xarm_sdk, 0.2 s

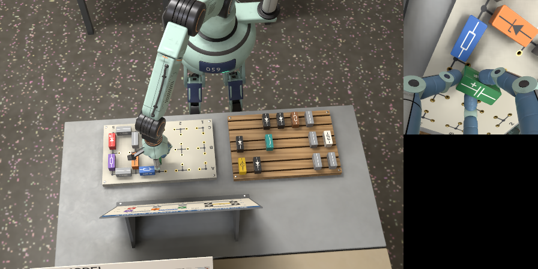R 464 -245 859, -1 0 -100, -100 -1 1, 25, tips 0 -21 146, 18 10 146, -18 10 145. Base. Camera 1230 -128 2478, -46 2 -89, 7 100 -1
arm.set_servo_cartesian([463.9, -245.2, 858.6, 179.5, 0.2, -89.7])
arm.set_gripper_position(152)
arm.move_thumb(0.0, -21.3, 145.6)
arm.move_index(17.7, 9.9, 145.5)
arm.move_middle(-18.0, 10.1, 145.5)
base.move(0.0, 0.0, 0.0)

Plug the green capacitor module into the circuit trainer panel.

arm.set_servo_cartesian([463.9, -245.2, 850.6, 179.5, 0.2, -89.7])
arm.set_gripper_position(53)
arm.move_thumb(0.0, -4.3, 136.6)
arm.move_index(-5.3, -2.1, 131.5)
arm.move_middle(5.0, -0.9, 131.5)
base.move(-0.1, 0.0, 0.0)
